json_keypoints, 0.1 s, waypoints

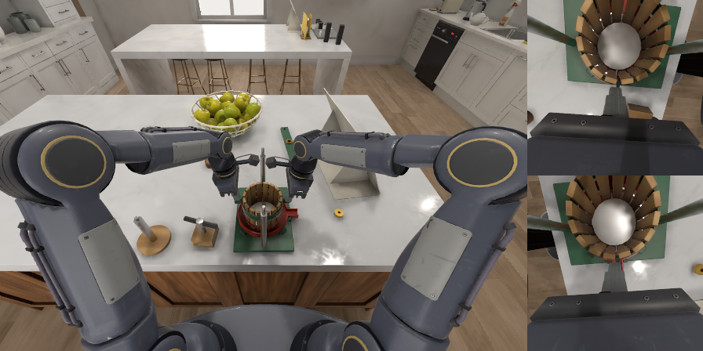R 467 -83 128, 1 16 -99, 100 2 1, 0. L 473 88 128, 0 -15 -99, -100 -2 0, 0. Base. Head 0 47. Camera 50 0 683, 68 0 -73, 0 -100 0
{"right": {"points": [465.2, -102.3, 246.5, 456.5, -83.4, 127.9, 476.5, -83.1, 128.2]}, "left": {"points": [472.2, 106.0, 246.7, 462.7, 87.5, 128.1, 482.7, 87.8, 128.1]}, "base": [0.0, 0.0, 0.000], "head": [-0.001, 0.821]}

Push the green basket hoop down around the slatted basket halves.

{"right": {"points": [466.0, -100.9, 239.3, 455.6, -82.7, 120.7, 475.6, -82.3, 120.7]}, "left": {"points": [472.6, 105.8, 242.4, 462.2, 87.3, 123.9, 482.3, 87.6, 123.8]}, "base": [-0.4, 0.1, 0.000], "head": [-0.016, 0.821]}
